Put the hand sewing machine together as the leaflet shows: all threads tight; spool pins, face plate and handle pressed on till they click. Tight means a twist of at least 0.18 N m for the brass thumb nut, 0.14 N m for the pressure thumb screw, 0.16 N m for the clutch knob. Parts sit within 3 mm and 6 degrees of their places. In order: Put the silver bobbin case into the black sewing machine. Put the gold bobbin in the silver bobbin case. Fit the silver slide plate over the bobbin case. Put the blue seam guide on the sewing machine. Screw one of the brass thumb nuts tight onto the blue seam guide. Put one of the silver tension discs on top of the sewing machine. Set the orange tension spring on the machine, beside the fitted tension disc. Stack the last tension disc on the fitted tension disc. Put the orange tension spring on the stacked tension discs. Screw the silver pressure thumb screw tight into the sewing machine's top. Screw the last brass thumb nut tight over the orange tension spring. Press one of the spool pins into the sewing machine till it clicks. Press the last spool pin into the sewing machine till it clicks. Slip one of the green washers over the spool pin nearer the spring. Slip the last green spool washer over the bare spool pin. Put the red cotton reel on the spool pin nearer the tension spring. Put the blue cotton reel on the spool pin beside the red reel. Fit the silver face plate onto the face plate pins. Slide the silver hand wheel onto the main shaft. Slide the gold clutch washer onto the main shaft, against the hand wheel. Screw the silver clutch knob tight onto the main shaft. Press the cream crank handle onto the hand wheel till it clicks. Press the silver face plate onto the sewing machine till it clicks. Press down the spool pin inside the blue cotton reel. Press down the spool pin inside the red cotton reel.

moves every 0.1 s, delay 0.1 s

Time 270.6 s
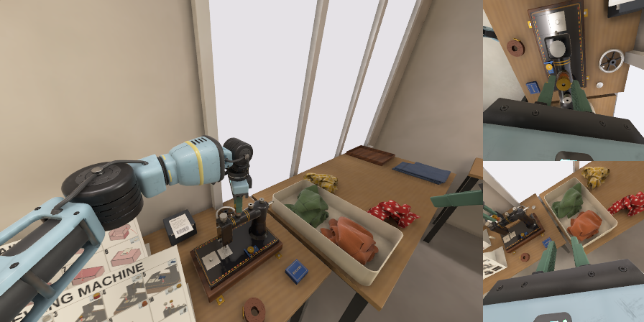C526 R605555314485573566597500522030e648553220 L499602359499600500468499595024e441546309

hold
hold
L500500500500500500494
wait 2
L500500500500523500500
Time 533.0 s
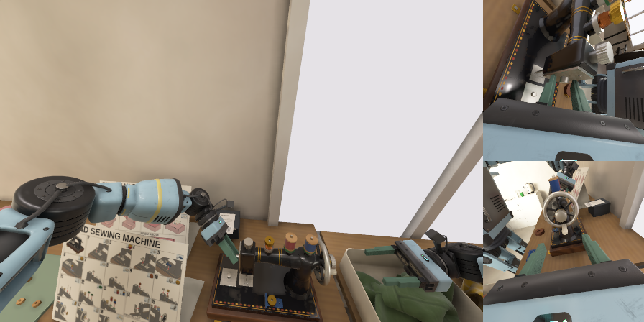C526 R595617318403523509509500600070e643562248 L499623326561561450491442419015e416553306

hold
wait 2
L505500499500500499500
L510501498500499498500e505500501
L514502497
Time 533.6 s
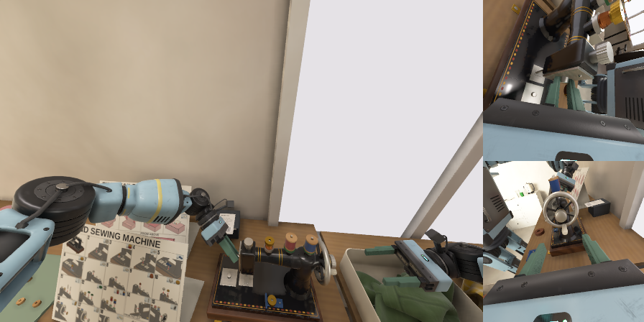C526 R596617318403523509509500600070e643562249 L499624326562561450491442419015e417552306

R502501500500500501500 L518503496500499498500
L518503496
hold
hold
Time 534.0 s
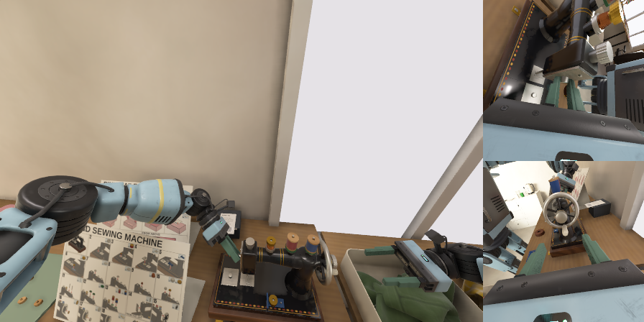C526 R596617318403523509509500600070e644562249 L500624326562560450491442419015e419553306

hold
hold
R505501501
R507502501
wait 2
